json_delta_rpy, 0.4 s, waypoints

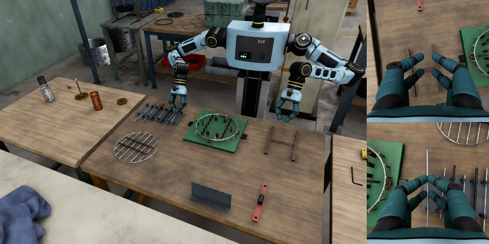R 465 -326 80, 54 4 -84, 7 -100 0, 0, tips 19 -7 131, 19 6 132, -19 8 131, -19 -9 131. L 491 213 165, 51 -12 -85, -22 -98 0, 14, tips 19 15 131, 19 -15 131, -19 -15 131, -19 15 131. Base. Camera 1482 167 871, -72 -32 -61, -37 93 -6

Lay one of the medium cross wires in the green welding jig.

{"right": {"position": {"x": 12.4, "y": 43.7, "z": 29.7}, "rotation": {"roll": -0.1, "pitch": 0.0, "yaw": 18.7}, "thumb": {"thumb_x": 0.0, "thumb_y": 3.0, "thumb_z": -1.0}, "index": {"index_x": 0.0, "index_y": -5.1, "index_z": -3.0}, "middle": {"middle_x": 0.0, "middle_y": -5.3, "middle_z": -2.9}, "ring": {"ring_x": 0.0, "ring_y": 5.6, "ring_z": -2.1}}, "left": {"position": {"x": 0.1, "y": 0.0, "z": 0.0}, "thumb": {"thumb_x": 0.0, "thumb_y": 0.4, "thumb_z": 0.0}, "index": {"index_x": 0.0, "index_y": 0.3, "index_z": -0.1}, "middle": {"middle_x": 0.0, "middle_y": 0.1, "middle_z": 0.0}, "ring": {"ring_x": 0.0, "ring_y": -0.6, "ring_z": 0.0}}, "base": {"forward": 0.0, "left": 0.1, "turn_left": 0.0}}
